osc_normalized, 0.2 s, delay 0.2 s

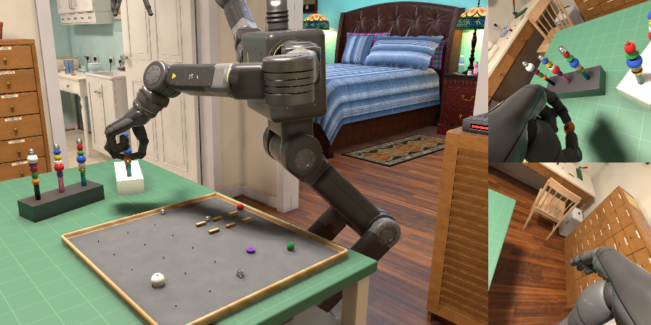R 417 -370 479, 0 0 -100, 100 0 0, 96, tips 15 -12 123, 21 106 124, 4 106 125, -13 107 122, -28 104 102. L 478 253 121, 0 0 -100, -94 33 0, 5, tips 18 -33 106, 19 -60 107, 7 -45 63, -10 -42 56, -21 -41 51. Base. Camera 479 1350 423, -24 -93 -28, -97 26 -1

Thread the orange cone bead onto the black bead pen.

[0.002, -0.002, -0.001, 0.000, 0.000, 0.000, -1.00, 0.000, 0.000, 0.000, 0.000, 0.000, 0.000, 0.000, 0.000, 0.000, 0.000, 0.000, 0.000, 0.000, 0.000, 0.000, 0.008, -0.269, 0.106, 0.000, 0.000, 0.000, 1.00, 0.000, 0.000, 0.000, 0.000, 0.000, 0.000, 0.000, 0.000, 0.000, 0.000, 0.000, 0.000, 0.000, 0.000, 0.000, 0.000, 0.000, 0.000]
